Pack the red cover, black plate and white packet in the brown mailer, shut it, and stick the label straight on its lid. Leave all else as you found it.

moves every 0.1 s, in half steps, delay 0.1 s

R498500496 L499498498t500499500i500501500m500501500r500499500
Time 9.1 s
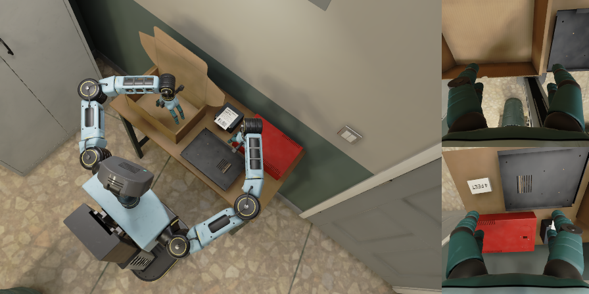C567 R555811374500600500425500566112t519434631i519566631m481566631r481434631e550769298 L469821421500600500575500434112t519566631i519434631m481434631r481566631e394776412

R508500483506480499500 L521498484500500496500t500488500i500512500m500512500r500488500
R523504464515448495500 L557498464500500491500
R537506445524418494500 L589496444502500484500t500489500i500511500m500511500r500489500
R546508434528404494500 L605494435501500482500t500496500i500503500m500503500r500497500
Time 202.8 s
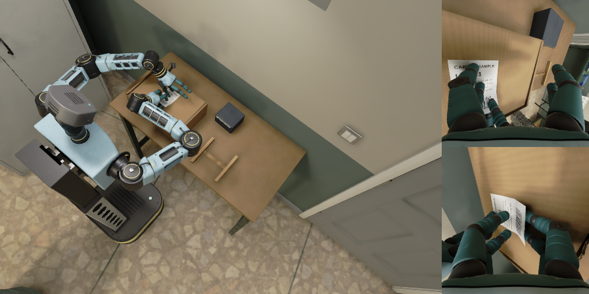C567 R457838445541574553453567442020t518482631i519519630m481519631r481484631e496800371 L477830452555580477570440461112t518566631i519434631m481436632r481566631e372806465

R495492494r500498500 Lm500492497
R492492491 Lm500492497
R491494489m500505500
R490494488m500504500 Lm500491496
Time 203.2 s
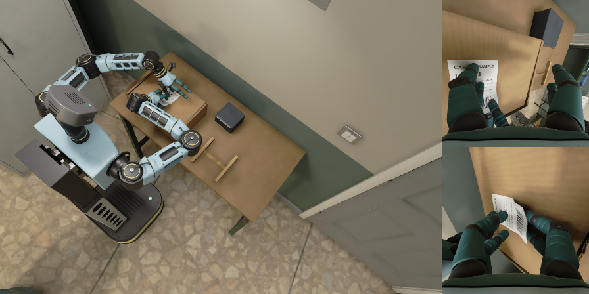C567 R457838445541574553453567443023t518481631i519520631m481522631r481481631e495800371 L477830452556580477570440461112t518566631i519434631m481436632r481566631e372806465

R488494486
R490494485
R491496487m500496500 Lm500490496
R489496481m500494500e503484500
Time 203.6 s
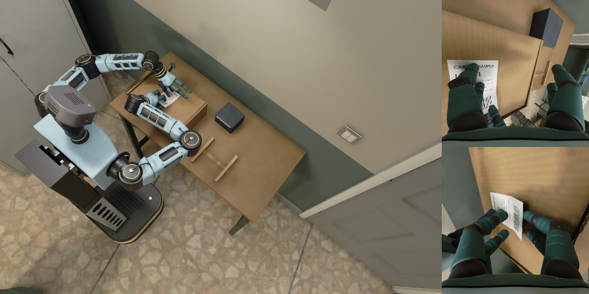C567 R455837443541574553453567442023t518481631i519520631m481526631r481481631e495800371 L477830452556580477569440461112t518566631i519434631m481436632r481566631e372806465

R479492473e501472504
R477488470e500472506
R482490476 Lm500490495
hold
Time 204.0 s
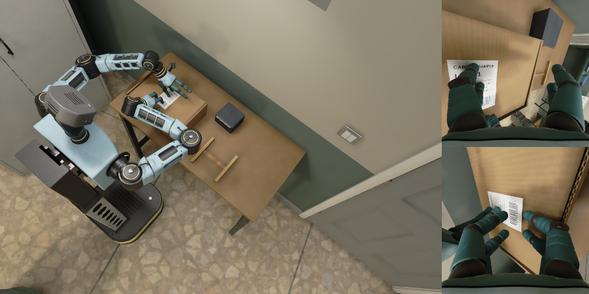C567 R451835438541574554453567442023t518481631i519520631m481520631r481481631e495796371 L477830452556580477570440461112t518566631i519434631m481435632r481566631e372806465

Lm500489495
hold
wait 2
R515474484t500493500i500506500m500506500r500493500 L502504496496500495500m500489495
R531448468t500481500i500518500m500518500r500481500 L502494496495498497500m500488495
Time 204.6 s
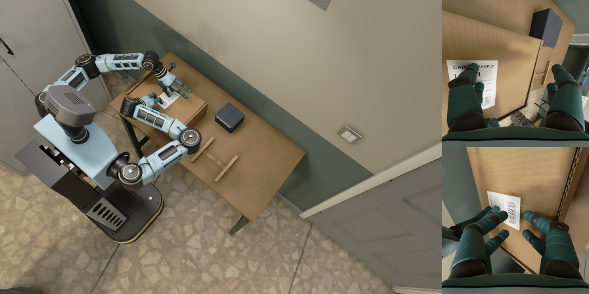C567 R451835437541574553453567442023t518481631i519520631m481520631r481481631e495796372 L477830452556580477570440461112t518566631i519434631m481435631r481566631e372806465

R550428454t500477500i500523500m500522500r500477500 L496486490493498498500
R559426446i500518500 L489482481493498501500
R571430438m500510500 L474486467494500502500m500501500
R581436435 L463494455493500504500m500508503
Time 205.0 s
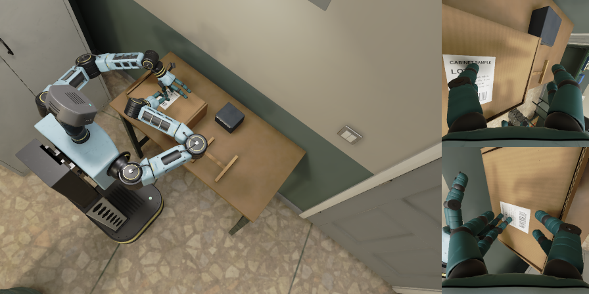C567 R459824430540574554453567442066t518458631i519540631m481540631r481459631e501792364 L476828450556579474570439464112t518566631i519434631m481424627r481566631e372806465

R593440430 L461504452493500504500m500509504
R599442428 L466510455
R602444425 L477518470497500503500
R602444425 L488524484
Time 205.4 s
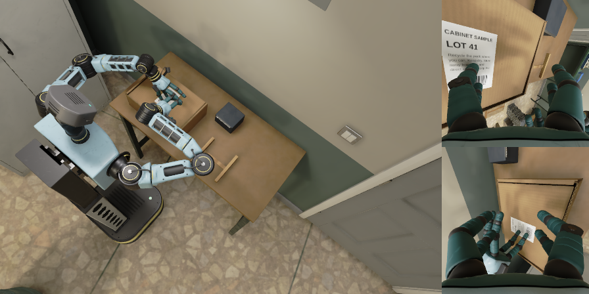C567 R475813418540574554453567442070t518457631i519543631m481543631r481457631e509788343 L470829443555579472571439466112t518566631i519434631m481433631r481566631e368807466

R602444425 L495522494
R596448430 L497514497502502499500
R567464452 L496514495505502496500
R534482475 L498512494506500492500
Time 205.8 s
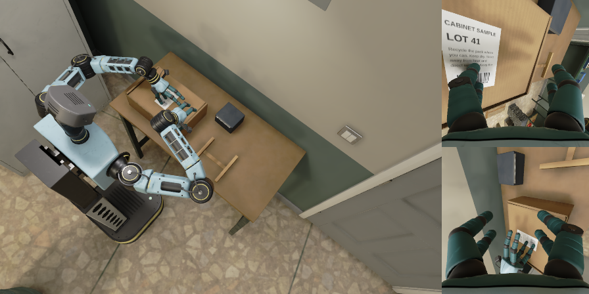C567 R492804406540574554453567442070t518457631i519543631m481543631r481457631e509787318 L469831442554580473572440465112t518566631i519436632m481434631r481566631e366808466

L496512493506500489500i500497499
L498510494506500489500
R498500501 L498510494505500490500
hold
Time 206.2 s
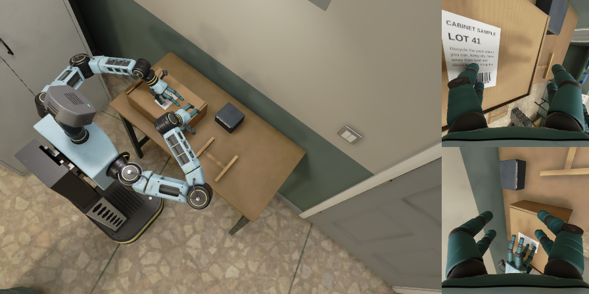C567 R494803404540574553453567442070t518457631i519543631m481543631r481457631e508787312 L468831441557579477569439461112t518566631i519434631m481435632r481566631e365808466

Li500501500
L503512497i500501500
Lm500498499
L503508497
L503490497i500499500m500497499
L502468499
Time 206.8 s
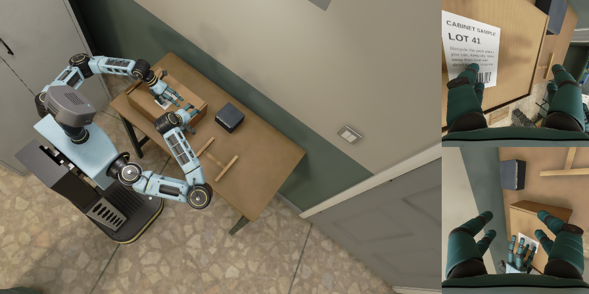C567 R494803404540574553453567442070t518457631i519543631m481543631r481457631e508787312 L468831441557579478569439460112t518566631i519435631m481435631r481566631e364808466

L488448510
L466436525m500500501
L439438543m500501500
L421438558
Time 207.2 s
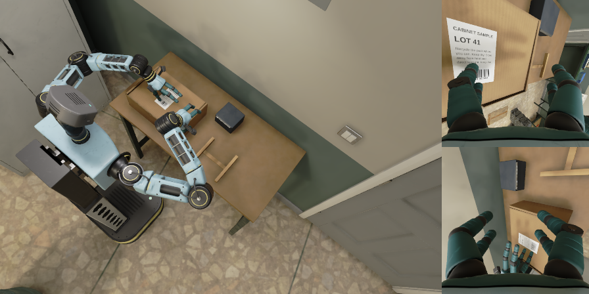C567 R495803404540574553453567442070t518457631i519543631m481543631r481457631e508787312 L466823443559578478568438461112t518566631i519434631m481433631r481566631e363806467

L412442569m500501500
L407442573
L407442573
L407442570
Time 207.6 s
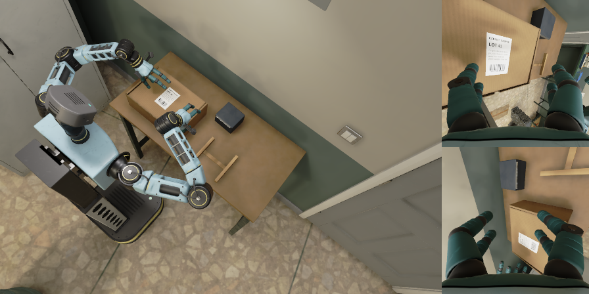C567 R495803404540574553453567442070t518457631i519543631m481543631r481457631e508787312 L451813455559577478568437461112t518566631i519434631m481434631r481566631e350802470

L407442570
L412444566
L437460547
L467480523
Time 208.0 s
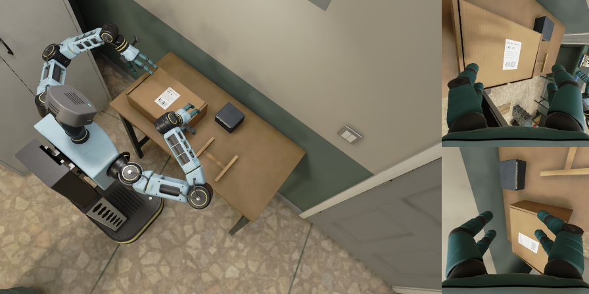C567 R495803404540574553453567442070t518457631i519543631m481543631r481457631e508787312 L436803467559577478567437461112t518566631i519434631m481434631r481566631e338799469

hold
hold
hold
hold
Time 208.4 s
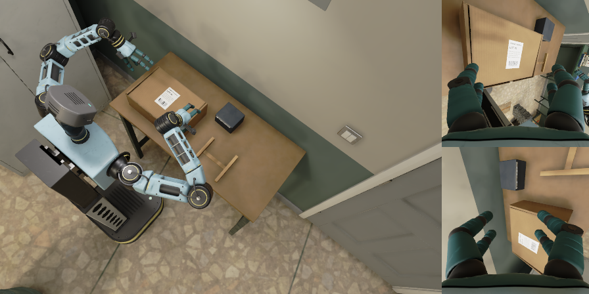C567 R495803404540574553453567442070t518457631i519543631m481543631r481457631e508787312 L433801468559578477568437461112t518566631i519434631m481434631r481566631e336798469

hold
hold
hold
hold
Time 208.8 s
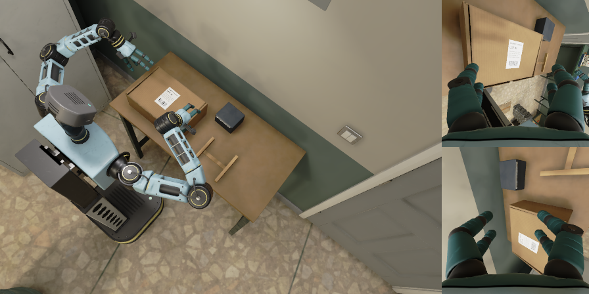C567 R495803404540574553453567442070t518457631i519543631m481543631r481457631e508787312 L433801468559578477568437461112t518566631i519434631m481434631r481566631e336797469

hold
hold
hold
hold
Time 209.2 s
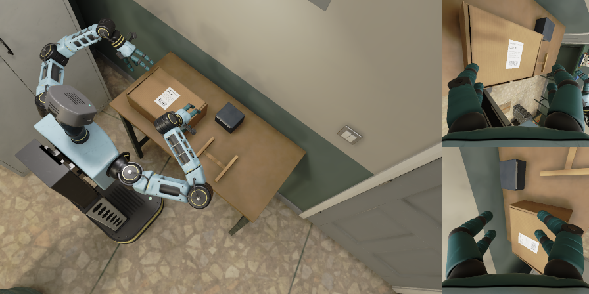C567 R495803404540574553453567442070t518457631i519543631m481543631r481457631e508787312 L433802468559578477568437461112t518566631i519434631m481434631r481566631e336797469

done
